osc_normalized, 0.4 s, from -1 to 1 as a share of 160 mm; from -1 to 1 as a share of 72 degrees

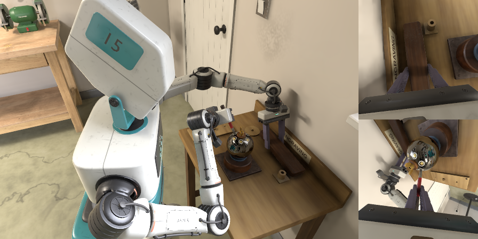R 401 236 216, 51 67 -54, -84 24 -49, 11. L 624 271 31, 11 -31 -94, -94 -33 0, 62. Base. Camera 238 -567 872, -4 78 -63, 100 1 -5

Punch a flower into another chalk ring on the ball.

[0.000, 0.000, 0.000, 0.000, 0.000, 0.000, 1.00, -0.003, 0.008, -0.080, 0.006, 0.002, -0.001, -0.22, 0.000, 0.000, 0.000]
